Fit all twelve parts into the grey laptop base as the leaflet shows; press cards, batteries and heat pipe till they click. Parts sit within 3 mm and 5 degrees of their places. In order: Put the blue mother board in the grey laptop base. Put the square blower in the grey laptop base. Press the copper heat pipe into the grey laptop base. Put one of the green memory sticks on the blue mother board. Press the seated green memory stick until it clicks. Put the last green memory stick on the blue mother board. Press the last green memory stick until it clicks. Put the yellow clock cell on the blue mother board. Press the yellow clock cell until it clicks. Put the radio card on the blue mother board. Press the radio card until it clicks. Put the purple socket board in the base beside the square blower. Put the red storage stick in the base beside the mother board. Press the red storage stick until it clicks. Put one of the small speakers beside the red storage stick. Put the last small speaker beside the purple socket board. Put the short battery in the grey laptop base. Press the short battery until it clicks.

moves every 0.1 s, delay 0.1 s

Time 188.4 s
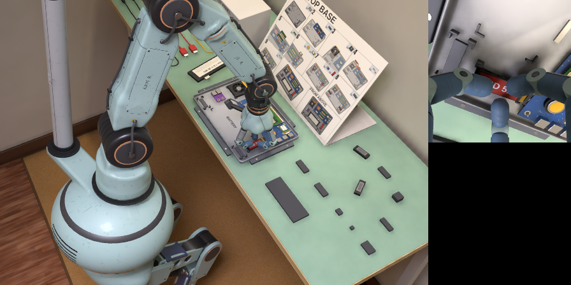C550 R526792492500600500588500547016t500484633i514508633m486508633e475660479

Rt500499500i499499499m501499499
Rt500504497i493496495m507496495
Rt500502500i499499500m501499500
Rt500506497i493496496m507496496
Rt500509495i489494491m511494492
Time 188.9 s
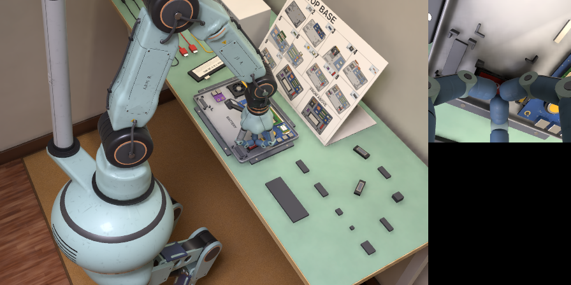C550 R526792492500600500588500547002t500489631i507504631m492504630e475660479

Rt500499501i502501501m499501501
hold
Rt500498502
R500501500
R500503500m499501501
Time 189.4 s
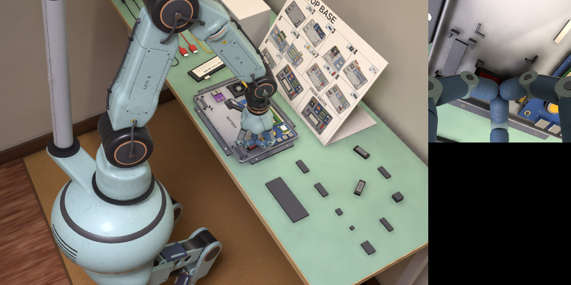C550 R526792492500600500588500547003t500490632i509504632m492505632e475660479

R500504500
R500504500
R500504500
R500500500
hold
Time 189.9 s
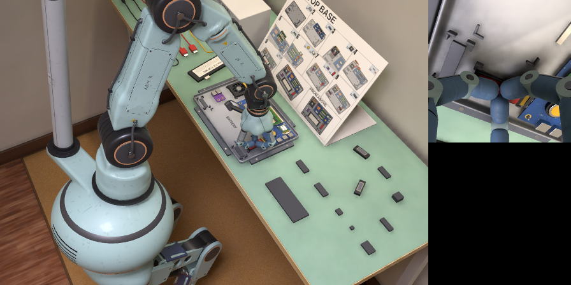C550 R527793492500600500588500547004t500490632i509505632m491505632e476660480

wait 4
R500501500
hold
R499502500500503500500t500499501
R499502500500507501500
R499502500i500501501
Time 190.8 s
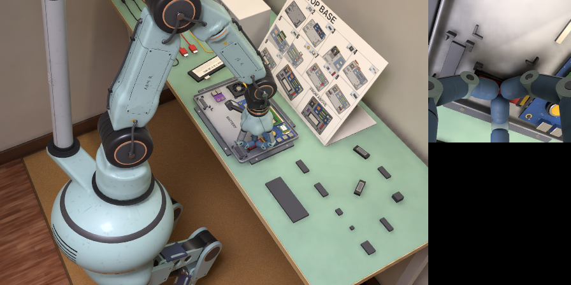C550 R526793492500600500590500544004t500490632i509505632m491506632e476660480

Rm499499501
R499499500
R500497500
R500497500
hold
